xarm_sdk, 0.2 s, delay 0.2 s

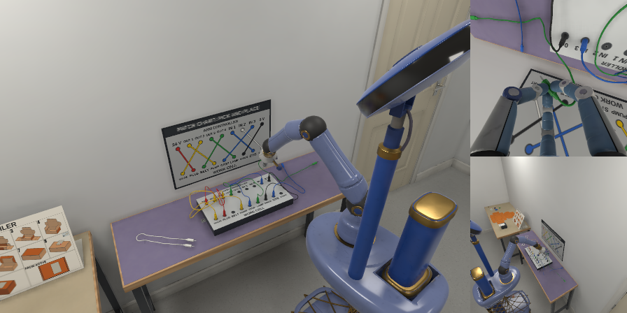R 654 -29 190, 53 -36 -77, 52 85 -4, 7, tips 0 -9 144, 12 5 146, -12 4 146. Base. Camera -387 836 1157, 69 -44 -57, -57 -82 -6
arm.set_servo_cartesian([653.8, -29.3, 189.8, -177.0, 39.4, 150.5])
arm.set_gripper_position(42)
arm.move_thumb(0.0, -9.0, 144.2)
arm.move_index(12.2, 5.0, 145.9)
arm.move_middle(-11.6, 4.5, 145.7)
base.move(0.0, 0.0, 0.0)

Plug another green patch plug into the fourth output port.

arm.set_servo_cartesian([660.4, 46.3, 189.4, -202.8, 34.7, 119.1])
arm.set_gripper_position(0)
arm.move_thumb(0.0, -9.3, 143.6)
arm.move_index(3.3, 4.7, 141.9)
arm.move_middle(-3.8, 3.3, 142.8)
base.move(0.1, 0.2, 0.0)
